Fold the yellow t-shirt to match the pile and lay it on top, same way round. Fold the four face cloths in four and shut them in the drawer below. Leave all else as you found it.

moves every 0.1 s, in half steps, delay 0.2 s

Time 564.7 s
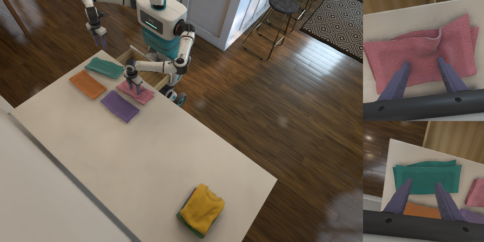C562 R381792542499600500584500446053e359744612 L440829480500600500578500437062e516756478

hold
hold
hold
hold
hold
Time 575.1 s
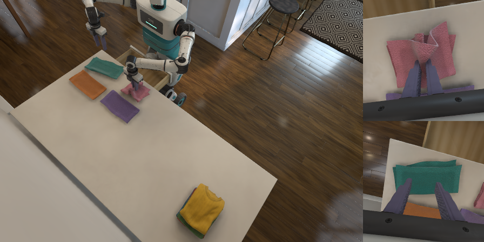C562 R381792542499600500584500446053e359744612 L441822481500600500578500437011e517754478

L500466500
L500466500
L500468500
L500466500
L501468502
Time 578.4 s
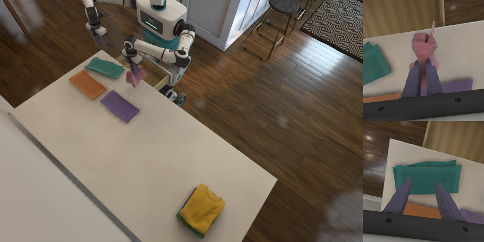C562 R381792542499600500584500446053e359744612 L440800502498600501577502437011e512743480

L491498564
L492500563502500503500
L493500561502502503500
L494500559
L493504558504500502500
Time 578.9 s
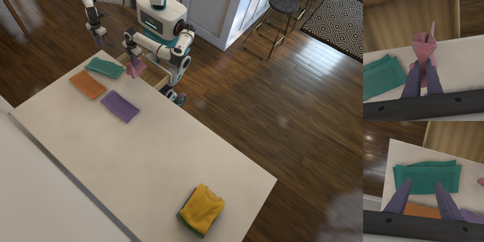C562 R381792542499600500584501446053e359744612 L438800520497600502577504436011e506741482

L491506554
L493506551504500502500
L494506548503502505500
L494508548e481496508
L494510545504500502500e478496510
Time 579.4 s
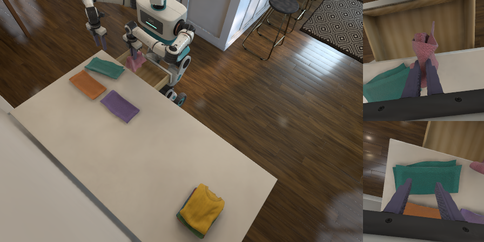C562 R381792542499600500584500446053e359744612 L436801533495600505577507436011e499741485

L493510546504500502500
L494512545502500503500
L494514541502500503500
L495518535505500504500
L496524527
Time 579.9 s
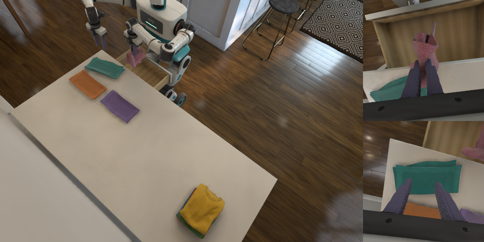C562 R381792542499600500584501446053e359743612 L434804546492599506576510436011e492741488

L496530519502502503500
L495534513502502503500
L496536508502500503500
L496538505503500505500
L498540504
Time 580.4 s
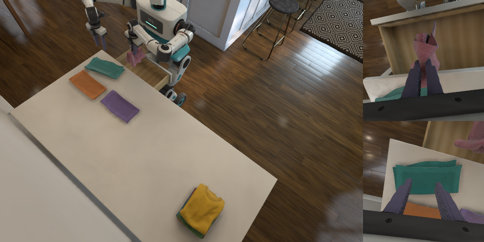C562 R381792542499600500584500446053e359743612 L433813552489599509576514436011e489746489

L498542504502500503500
L496542505502500503500
L496540505502500503500
L496540505505500504500
L496540505
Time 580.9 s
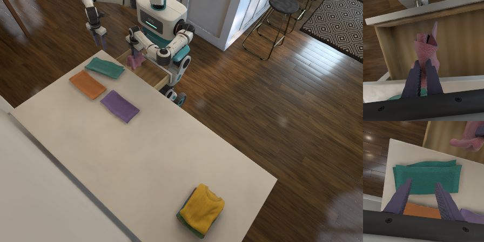C562 R381792542499600500584500446053e359743612 L432824553487598511575517437011e489753488

L497538502502500503500
L498522501e502508499
L498506501e500496500
hold
hold
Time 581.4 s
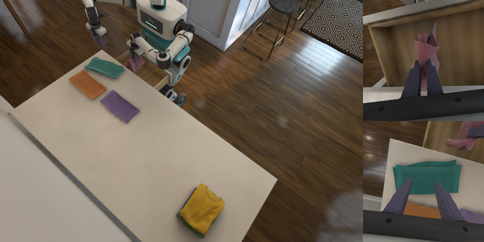C562 R381792542499600500584500446053e359744612 L431832554485598513575520437011e489757487

hold
hold
hold
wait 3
L502510499502500503500
L505522497
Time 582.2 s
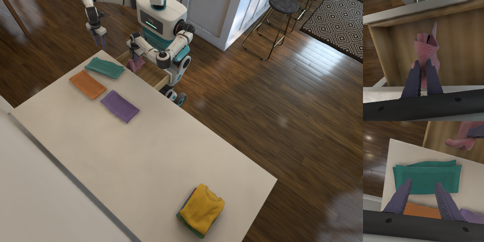C562 R381792542499600500584500446053e359744612 L431832554485598513575520437011e489757487

L507526496503500505500
L504524495503500505500
L508522494503500505500
L510520493502500503500
L512518489503500505500
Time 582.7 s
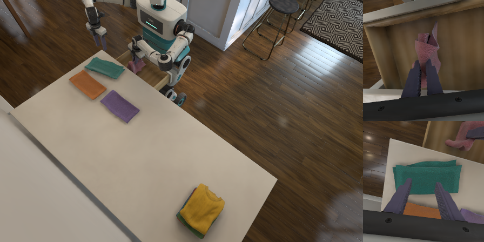C562 R381792542499600500584500446053e359744612 L433839553481597516574525438011e494761485

L515516487503500505500
L519512485505500504500
L520512484505500504500
L522512485504500507500
L522510483503500505500
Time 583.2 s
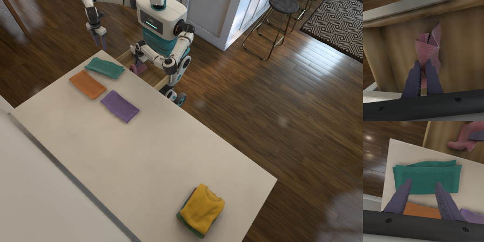C562 R381792542499600500584500446053e359744612 L436843549477596519573530439011e503765481

L522508483503500505500
L520510484503500505500
L520512484505500504500
L520512484505500504500
L519512485504500507500
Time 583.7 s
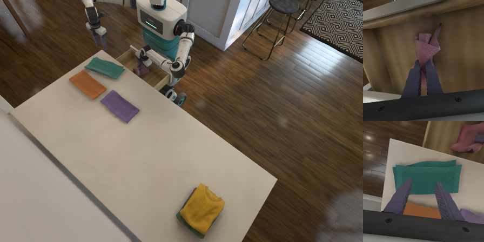C562 R381792542499600500584500446053e359744612 L442846545473594522572535440011e516767479

L518512483503500505500
L519512485503500505500
L519514485503500505500
L519514485503500505500
L517514486505500504500
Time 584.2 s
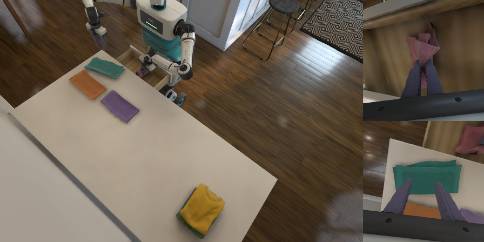C562 R381792542499600500584500446053e359744612 L448849540468591526570541441011e528770478

L516514484505500504500
L516514484503500505500
L517514486503500505500
L517512486502500503500
L517512486502500503500
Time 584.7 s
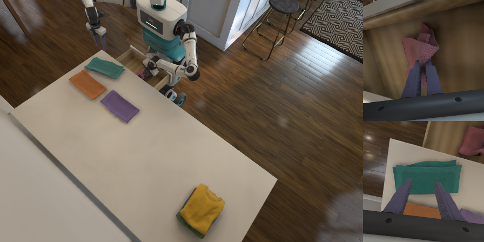C562 R381792542499600500584500446053e359744612 L452853536465589529568546443011e539771479

L517514486502500503500e525494505
L517514486502500503500e525494505
L515514487502500503500
L515514487504500502500
L517514486504500502500
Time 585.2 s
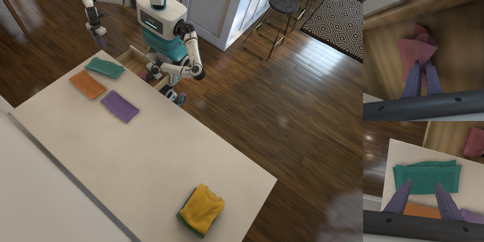C562 R381792542499600500584500446053e359744612 L458857532462587531567549444011e546771480

L517514486502500503500
L517512486502500503500
L517512486502500503500
L515512487502500503500
L510508493
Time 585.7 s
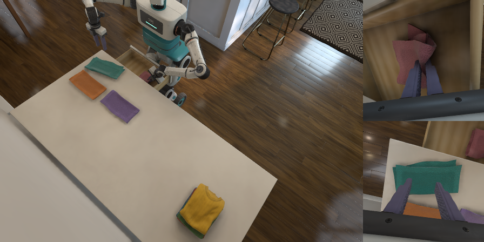C562 R381792542499600500584500446053e359744612 L462861528460585533565552445011e553771482

hold
hold
hold
L497488502497500495500
L495476503492502491500
L492470503490502490500
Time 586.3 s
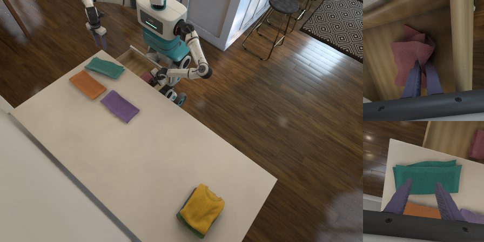C562 R381792542499600500584501446053e359744612 L463861527460585533566552446011e554770483

L492470503492500488500
L492470503492500488500
L493470504490500490500
L495470503490502490500
L496472501492502488500
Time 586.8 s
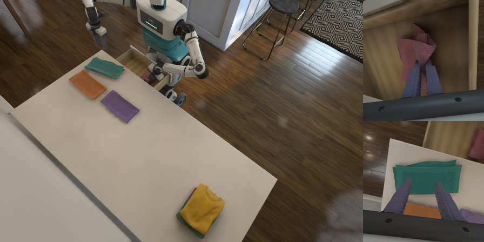C562 R381792542499600500584501446053e359744612 L462853528469591526570541442011e546767480

L499472498491500487500
L502472496489500488500
L504472495489500488500e468470493
L505472494489500488500
L507472493489500488500
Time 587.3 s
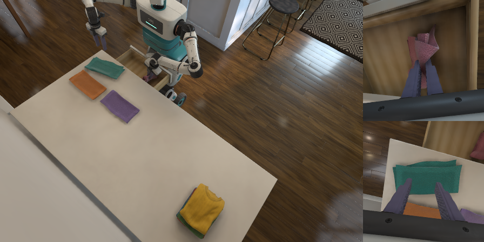C562 R381792542499600500584501446053e359743612 L461844528480596517574526438011e537761478

L507472493489500488500
L507476493490502485500
L507480493490500485500
L508484490490500490500
L509488489492500491500
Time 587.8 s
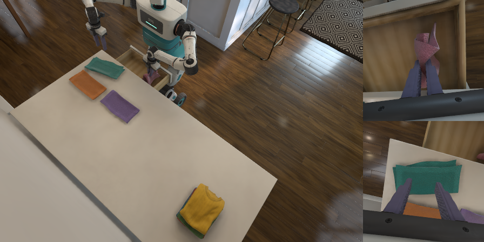C562 R381792542499600500584501446053e359743612 L463838526490599508576513436011e528754477

L510492490492500488500
L509496492490500490500
L507500493490500490500
L507504493493500490500
L505508494493500490500
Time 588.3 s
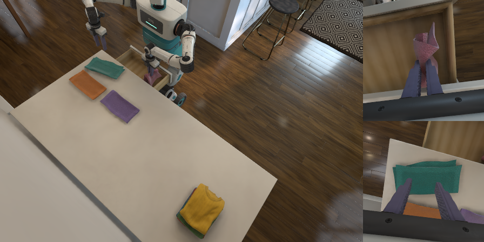C562 R381792542499600500584500446053e359743612 L465836523500600500577500436011e522751478

L503512498493500493500
L498514501493502493500
L497516502493502493500
L496518505494500492500
L495516506496500493500
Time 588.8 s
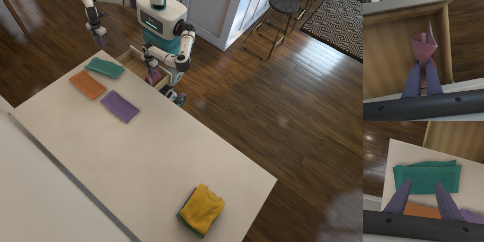C562 R381792542499600500584501446053e359743612 L466839523508599493576489436011e514751479

L490514507494500495500
L487514509494500495500
L486514512496500493500e454500514
L486512512494500492500
L483510511494500495500
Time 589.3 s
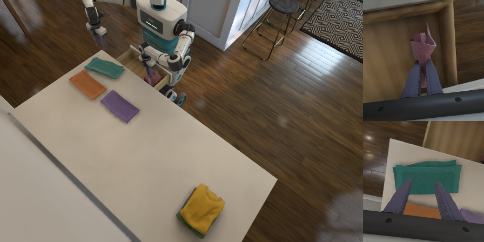C562 R381792542499600500584501446053e359744612 L464843525513598489575483436011e503753481

L483510514494500495500
L483510514496500493500
L483510514496500493500
L483512514494500495500
L485512513494500495500
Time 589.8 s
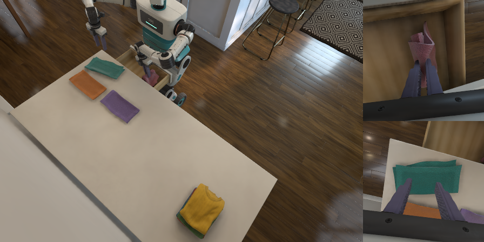C562 R381792542499600500584501446053e359744612 L459846528520597484574475438011e491755486

L485512513494500495500
L483512511496500493500
L485512510496502493500
L486514512495502496500
L486514512495500496500
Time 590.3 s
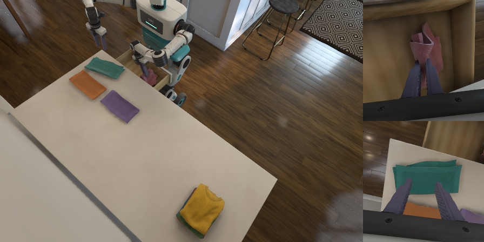C562 R381792542499600500584501446053e359744612 L454849532525595479572467439011e482758492

L485512510496500493500
L485512510496500493500
L485514510494500495500
L486514512494500495500
L488514511495500496500
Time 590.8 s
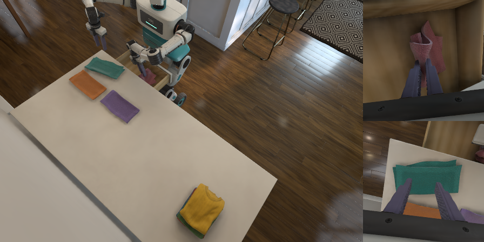C562 R381792542499600500584501446053e359744612 L450853535530592475570461440011e474762499

L487514509497500495500
L485514510497500495500
L486516512497500495500
L488516511495502496500
L487516509495502496500
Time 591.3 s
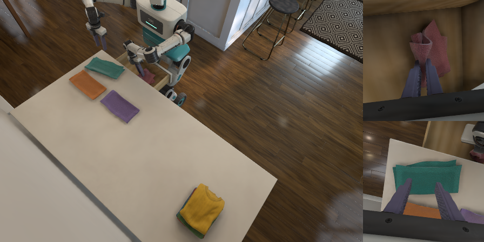C562 R381792542499600500584501446053e359744612 L447857538534589471568455442011e468766506

L487514509497500495500
L486516512497500495500
L488514511
L493508507497500499500
L497504502
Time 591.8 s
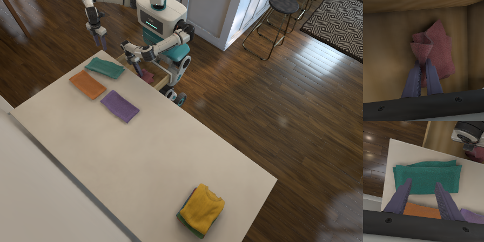C562 R381792542499600500584501446053e359744612 L443861541538587468566450444011e463770513

hold
L500502500
L500502500503500501511
L498504501
L496504501
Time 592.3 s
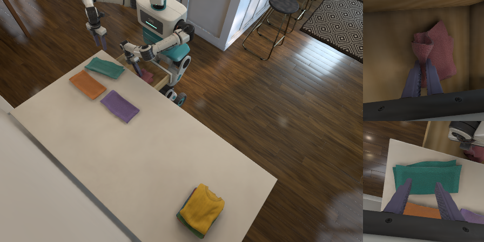C562 R381792542499600500584500446053e359744612 L443862541539586467566450444011e463770514

L494504502
L495504503501500502519
L497502502
L495500503
L493498504
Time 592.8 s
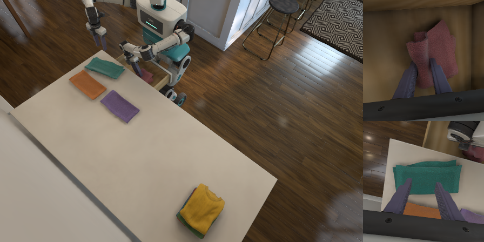C562 R381792542499600500584500446053e359744612 L442862542538587468566450444030e463771514

L493494504
L492492506
L490490507501500502500
L490488507
L490486507503500501500
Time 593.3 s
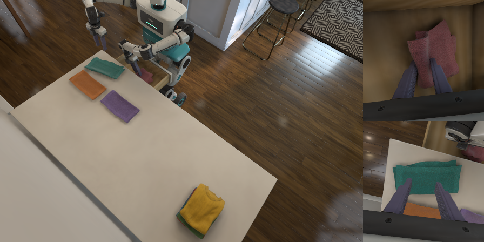C562 R381792542499600500584500446053e359744612 L439861543538587468567451444030e462770516

L490486510504500502500
L490486510e502502499
L491486508501500502500e502502499
L490486507501500502500e500498500
L490482507502500503500
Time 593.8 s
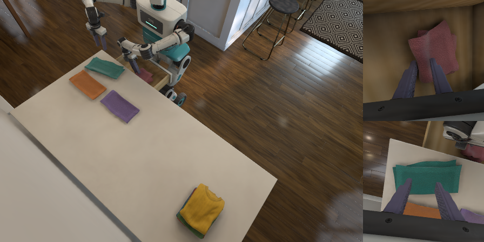C562 R381792542499600500584500446053e359743612 L436857546536588471567453443030e462770516

L490480507504500507500
L492480506506500508500
L492480506506500508500
L493478504506500505500
L497476502506500505500
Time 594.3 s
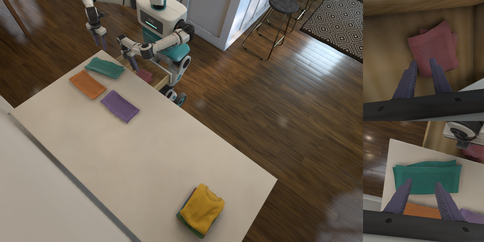C562 R381792542499600500584500446053e359744612 L434852547531592474570460441030e463766513

L501474497508500509500
L505472494510500510500
L509470489511500512500
L511470488511500512500
L511470488510500510500
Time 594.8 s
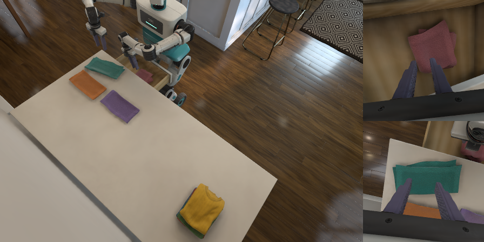C562 R381792542499600500584500446053e359744612 L435843546521596483573473438030e469761504

L511470488510500510500
L514470488511500512500
L512472489510498510500
L507482493506498505500
hold
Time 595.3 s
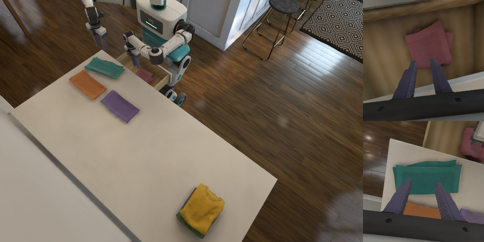C562 R381792542499600500584500446053e359744612 L438836543511599491576486436030e480757494

hold
hold
L519510504504500499470
L538520506510500500500
L545522506513500501500
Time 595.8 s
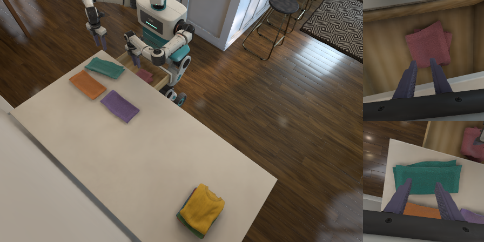C562 R381792542499600500584500446053e359744612 L440836543511599493576488436030e482757492

L545520506513500501500
L545520506512500499500
L545522506512500499500
L542524508513498501500
L541524506512498499500
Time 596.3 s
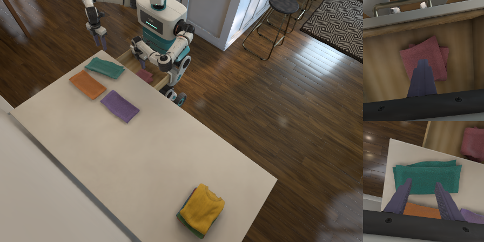C562 R381792542499600500584500446053e359744612 L453843545509599506576497435000e494763485

L536528507507500500500
L533532506
L531534506
L525536505
L523536506
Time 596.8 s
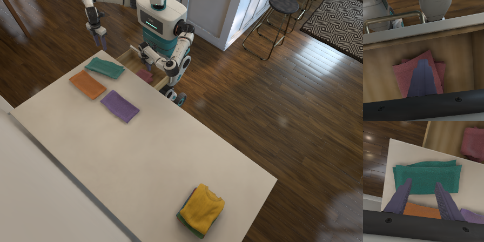C562 R381792542499600500584500446053e359744612 L462850546509599510576500435000e503769482

L519534504
L516532502
L508528502
L503526501
L502524499
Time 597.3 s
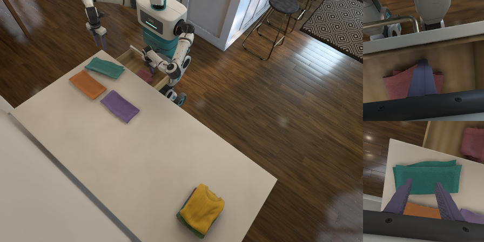C562 R381792542499600500584500446053e359744612 L467859547509599511576500435000e505774482

hold
L501504502
hold
hold
hold
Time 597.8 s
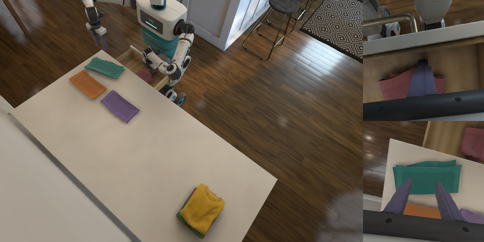C562 R381792542499600500584500446053e359744612 L467863547509599510576500435000e505776483

L498502501
L497504499
L499506498
L500506500
L500506500
L500506500
L500506500
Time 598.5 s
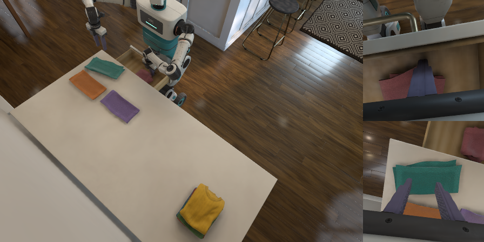C562 R381792542499600500584500446053e359744612 L467864547509599510576500435000e505777483

L500506500
L500508500
L500510500
L500500500
hold
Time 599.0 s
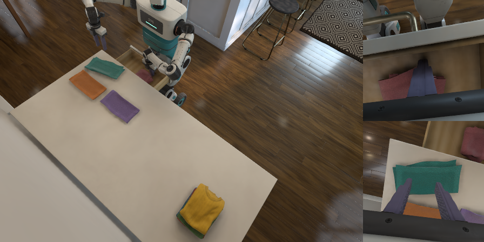C562 R381792542499600500584500446053e359744612 L467865547509599510576500435000e505778483

hold
hold
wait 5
L500502500500498500500
hold
L502502496
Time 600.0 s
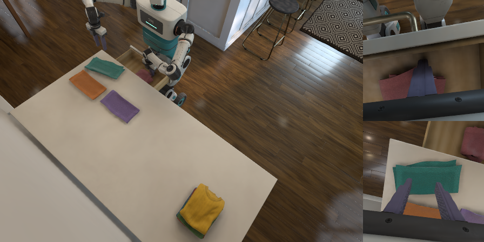C562 R381792542499600500584500446053e359744612 L467865547509599510577500436000e505778483

L504502492
L505502489
L505502489
L505502489
L505502489
